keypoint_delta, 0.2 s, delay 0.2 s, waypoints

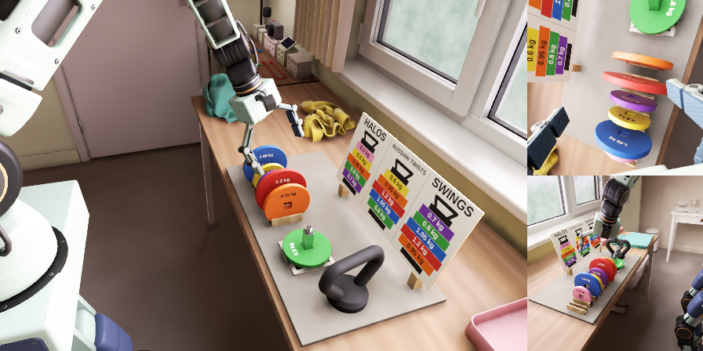R 51 492 755, 41 91 -1, -66 29 -70, 138. Base. Camera 1421, 1 59 80, 100 -2 0

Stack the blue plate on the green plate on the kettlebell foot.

R507482533473533488419499540 B500500500
